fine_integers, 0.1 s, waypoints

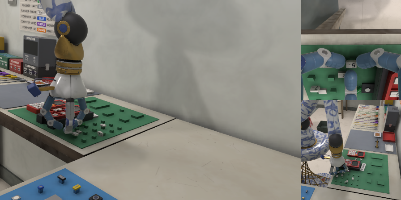R 346 -225 864, 0 0 -100, 58 82 -1, 18, tips 0 -17 133, 15 8 132, -15 8 133. Base. Camera -83 -678 1122, 86 45 -24, 49 -86 13
34581,-22546,86449,-9488,-29937,77,1795,0,-1719,13271,1480,844,13241,-1453,824,13268,0,0,0

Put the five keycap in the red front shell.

34584,-22543,86365,-9622,-29916,152,1242,0,-1319,13271,1180,694,13241,-1103,674,13268,17,-21,0
